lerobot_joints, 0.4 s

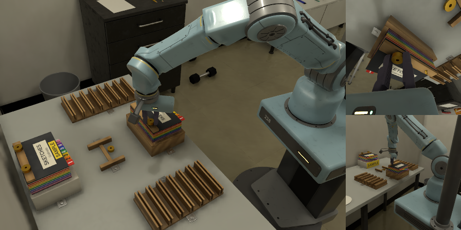R joints -12 51 -40 96 27 57 57, 591 -126 875, 0 0 -100, 88 -48 0, 21. Torso joints 519. Base. Camera 806 508 1507, -32 -67 -67, -92 39 5
{"j1.pos": -12.2, "j2.pos": 51.4, "j3.pos": -40.3, "j4.pos": 96.5, "j5.pos": 27.4, "j6.pos": 56.6, "j7.pos": 56.6, "grip.pos": 28, "t1.pos": 519.0, "forward.pos": 0.0, "left.pos": 0.0, "turn_left.pos": 0.0}

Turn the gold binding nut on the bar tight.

{"j1.pos": -16.2, "j2.pos": 54.4, "j3.pos": -48.0, "j4.pos": 97.0, "j5.pos": 33.4, "j6.pos": 61.2, "j7.pos": 78.9, "grip.pos": 16, "t1.pos": 519.1, "forward.pos": 0.1, "left.pos": 0.0, "turn_left.pos": 0.0}
